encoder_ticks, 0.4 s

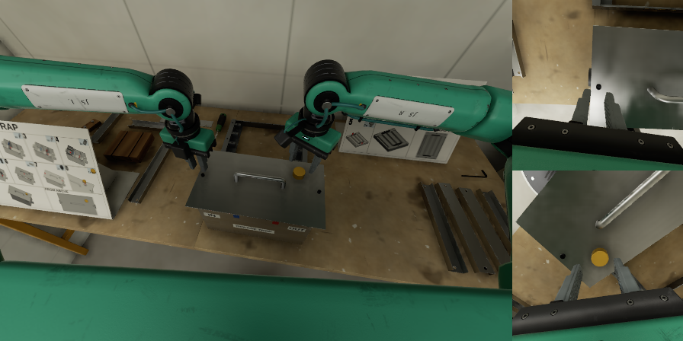R joints 88 35 -84 121 -89 95 123, 462 -99 230, 1 0 -100, 60 80 0, 50. L joints 107 46 -108 126 -84 79 -116, 452 175 211, -1 0 -100, -24 -97 0, 22. Torso joints 714. Base. Head 3 53. Camera 129 4 636, 59 3 -80, 5 -100 0
3052,2448,1095,3426,1030,3133,3447,50,3260,2572,821,3482,1094,2945,724,22,714,0,0,2048,2082,2655

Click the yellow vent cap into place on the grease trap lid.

3116,2441,1147,3445,1127,3178,3485,50,3264,2571,818,3481,1096,2943,723,22,714,0,0,2048,2082,2655
